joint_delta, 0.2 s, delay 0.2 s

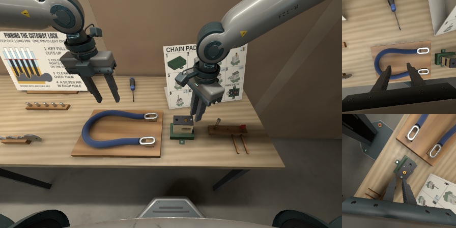R joints 135 20 -130 127 -62 52 146, 444 -93 136, 0 0 -100, 90 44 0, 22. L joints 128 47 -116 122 -67 80 -111, 486 237 183, -1 0 -100, 3 -100 0, 56. Torso joints 637. Base. Head 0 50. Camera 131 2 518, 64 0 -77, 0 -100 0

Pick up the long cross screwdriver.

R480623548536463599077500 L421434480313468478422500 B500500500
